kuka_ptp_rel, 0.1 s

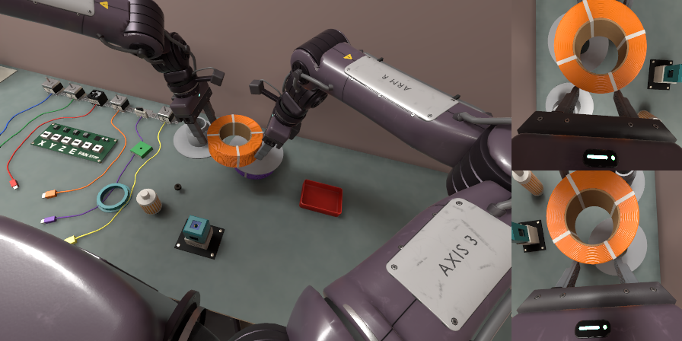R joints 109 41 -111 94 -65 24 -122, 528 -138 164, 0 31 -95, 100 -3 -1, 65. L joints 120 19 -129 91 -40 33 -101, 532 18 163, -1 -32 -95, -100 2 0, 65. Torso joints 726. Base. Camera 120 -184 643, 56 8 -83, 25 -96 8

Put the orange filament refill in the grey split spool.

R: PTP_REL {A1 -1.09, A2 -3.53, A3 0.47, A4 -2.73, A5 0.71, A6 -0.52, A7 1.84}
R: GRIP(63.8)
L: PTP_REL {A1 -1.45, A2 1.38, A3 0.25, A4 -2.59, A5 -2.11, A6 1.01, A7 -4.71}
L: GRIP(63.8)
